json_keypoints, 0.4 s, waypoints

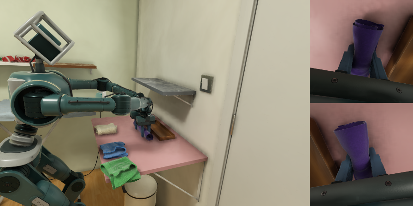R 566 -63 15, 5 -1 -100, -100 -1 -5, 29. L 564 60 15, 5 -1 -100, 100 0 5, 28. Base. Camera 182 -1000 490, 41 88 -26, 91 -40 7
{"right": {"points": [560.7, -62.1, 135.3, 591.0, -63.1, 16.5, 541.6, -63.3, 14.3]}, "left": {"points": [558.7, 60.5, 135.3, 588.2, 59.8, 16.6, 540.5, 59.9, 14.3]}, "base": [0.0, 0.0, 0.000]}

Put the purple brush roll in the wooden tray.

{"right": {"points": [560.8, -62.2, 135.0, 589.1, -63.2, 16.2, 543.7, -63.4, 14.1]}, "left": {"points": [558.8, 60.5, 135.3, 586.8, 59.8, 16.4, 542.0, 59.9, 14.4]}, "base": [-0.2, 0.2, 0.000]}
